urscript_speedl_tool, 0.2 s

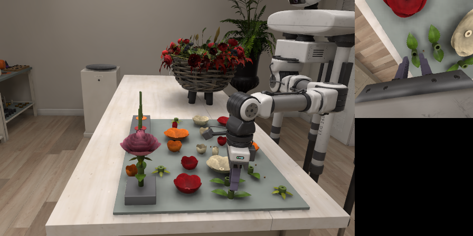R 173 418 657, 0 100 0, 10 0 99, 28. Base. Camera 1381, 1 33 94, 100 -4 0

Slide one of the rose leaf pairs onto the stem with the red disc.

speedl(in_tool([0.013, 0.008, 0.069, 0.00, 0.00, 0.00]), a=5)
rq_move(190)
set_base([0.000, 0.000, 0.00])
